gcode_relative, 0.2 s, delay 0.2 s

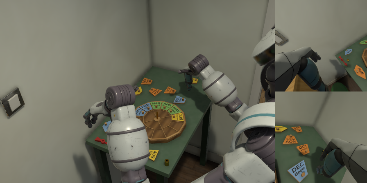R 585 -498 84, 2 2 -100, 55 -84 -1, 11, tips 21 36 153, 23 80 155, 9 55 93. L 673 188 315, 0 0 -100, -100 0 0, 119, tips 21 14 152, 30 -130 154, 6 -130 154. Base. Camera 45 871 1205, 43 -66 -62, -86 -50 -8

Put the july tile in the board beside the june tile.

T1 G91 G1 X2.6 Y-28.4 Z-2.0 A0.0 B0.1 C-11.7 S10.5
